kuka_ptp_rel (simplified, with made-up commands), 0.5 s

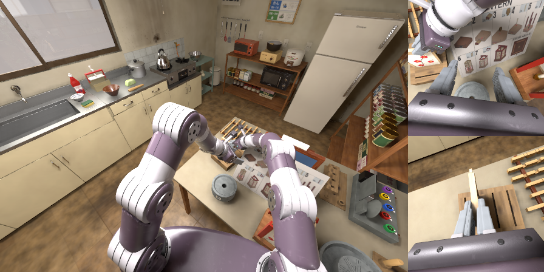R joints -2 70 7 57 70 35 74, 690 -44 945, 43 55 -71, 79 -62 0, 11. L joints -19 31 12 109 107 29 40, 500 -68 1064, 37 -61 -70, -86 -52 0, 65. Torso joints 790. Base. Camera 24 14 1668, 69 13 -71, 18 -98 0

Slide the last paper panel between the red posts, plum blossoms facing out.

R: PTP_REL {A1 -0.04, A2 -2.25, A3 -0.11, A4 1.68, A5 -0.89, A6 0.20, A7 1.12}
R: GRIP(0.0)
L: PTP_REL {A1 0.00, A2 -0.03, A3 0.03, A4 0.03, A5 0.05, A6 0.01, A7 -0.06}
